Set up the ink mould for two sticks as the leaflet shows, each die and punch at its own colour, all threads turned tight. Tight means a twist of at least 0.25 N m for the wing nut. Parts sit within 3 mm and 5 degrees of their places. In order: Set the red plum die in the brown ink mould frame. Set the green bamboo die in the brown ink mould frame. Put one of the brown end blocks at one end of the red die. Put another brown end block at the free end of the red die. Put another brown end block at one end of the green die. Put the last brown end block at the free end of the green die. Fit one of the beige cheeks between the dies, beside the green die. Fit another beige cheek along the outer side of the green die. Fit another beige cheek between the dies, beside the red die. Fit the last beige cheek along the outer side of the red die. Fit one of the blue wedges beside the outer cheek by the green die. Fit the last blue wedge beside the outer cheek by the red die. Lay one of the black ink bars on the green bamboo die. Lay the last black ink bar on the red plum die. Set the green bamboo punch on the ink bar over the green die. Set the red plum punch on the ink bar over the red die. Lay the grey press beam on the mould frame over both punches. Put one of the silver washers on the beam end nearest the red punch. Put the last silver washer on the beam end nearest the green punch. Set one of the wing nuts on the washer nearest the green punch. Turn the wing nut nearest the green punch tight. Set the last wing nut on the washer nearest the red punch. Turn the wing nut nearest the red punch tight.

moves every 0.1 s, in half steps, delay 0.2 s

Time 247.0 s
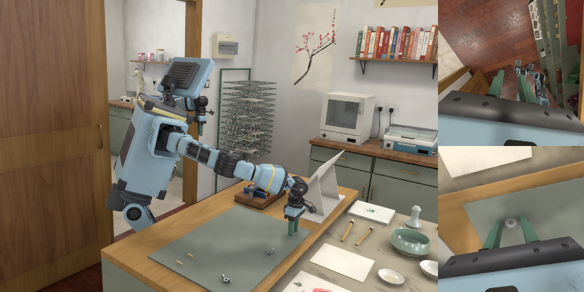C515 R589682580501600500441500419039e515608581 L477628789500600500532500405030e417589836

hold
hold
hold
hold
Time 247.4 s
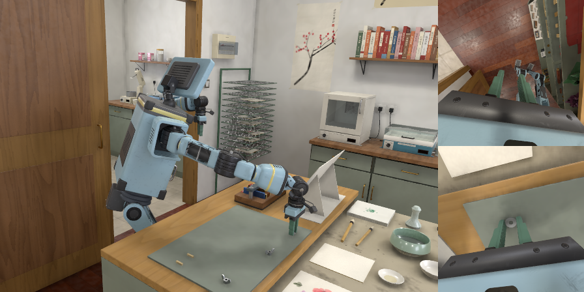C515 R590682580500600500441500419023e515608581 L477628790500600500532500405030e417589836

R500506498500500500493
R500506498500500500504
R500500498
R500488498
R500468500
R500448502
R500446500
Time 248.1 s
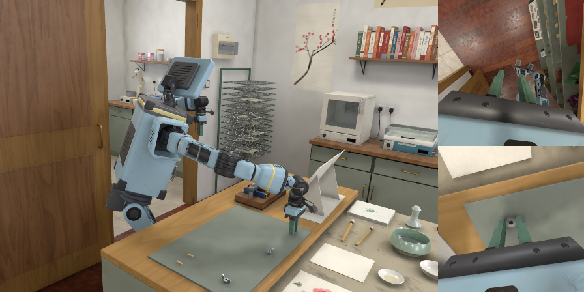C515 R590679580500600500441500419023e515606580 L478628789500600500532500405030e418589836

R500460498
R500476498
hold
hold
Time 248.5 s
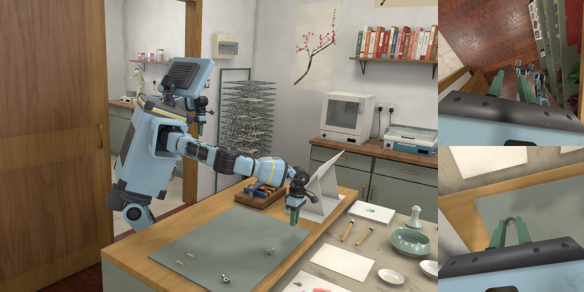C515 R589670580500600500441500419023e513603578 L477628789500600500532500405030e417589836

hold
R493494514
R486488533
R473478558e485482481
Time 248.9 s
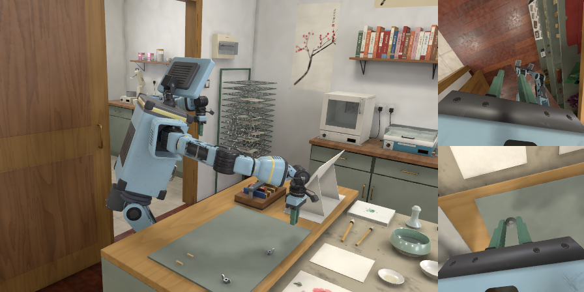C515 R589670581500600500441500419023e513603578 L477628789500600500532500405030e418589836

R462472582
R455466599
R454466605
R458464608
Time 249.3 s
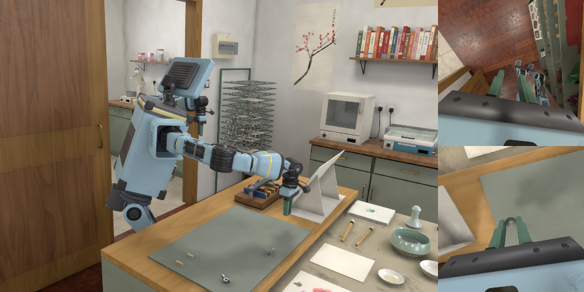C515 R582664597501600500441500419023e509600573 L477628789500600500532500405030e418589836

R464462610
R472464614e528484529
R480468615
R490476617
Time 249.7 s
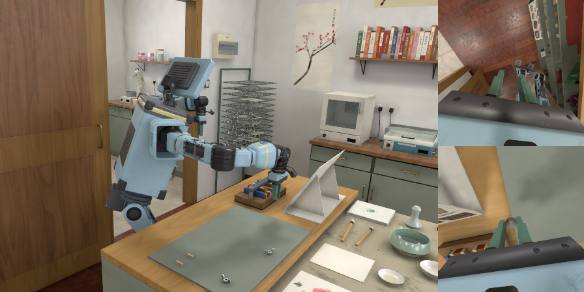C515 R574656621500600500441500419023e512597576 L477628789500600500532500405030e417589836

R496488618
R505492620500500500500e554494577
R509494622e553492585
R515494621e547494592
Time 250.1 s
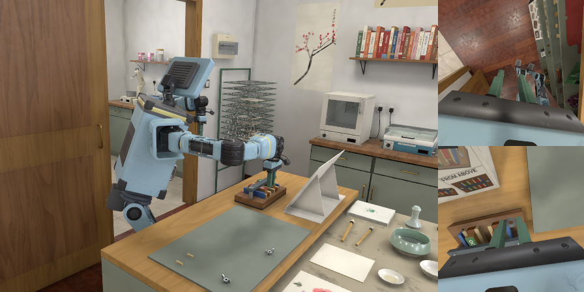C515 R573652647500600500441500419023e522596590 L477628789500600500532500405030e417589836

R521492619
R525494619
R526496617
R530496615
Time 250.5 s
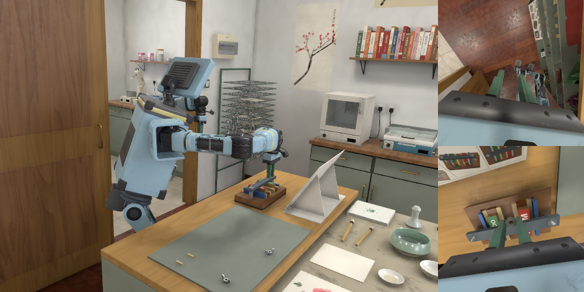C515 R577651674500600500441500419023e532595612 L477628789500600500532500405030e418589836

R532498606
R527508587e504500602
R519516559e498502574
R512518529
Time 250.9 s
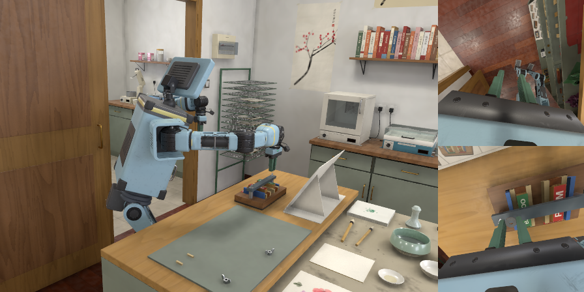C515 R583651697499600500441499419023e535596638 L477628790500600500532500405030e418589836

R507516510
R502512500
hold
hold
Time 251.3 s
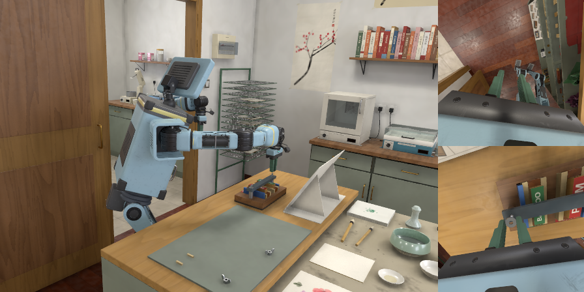C515 R585654701500600500441500419023e534597643 L477628789500600500532500405030e418589836

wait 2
R498504500
R498506500
R498508498
R500508498
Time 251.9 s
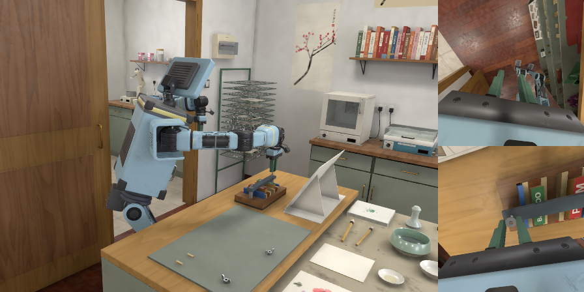C515 R585654701500600500441500419023e534598643 L477628789500600500532500405030e417589836

R500510500
R500508502
R500510500
R500510500
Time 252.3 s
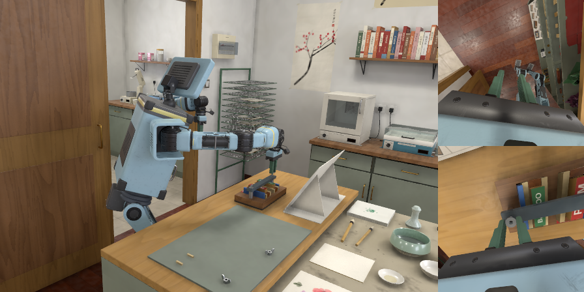C515 R585656701500600500441500419023e534599643 L477628789500600500532500405030e417589836

R500500500
hold
hold
hold
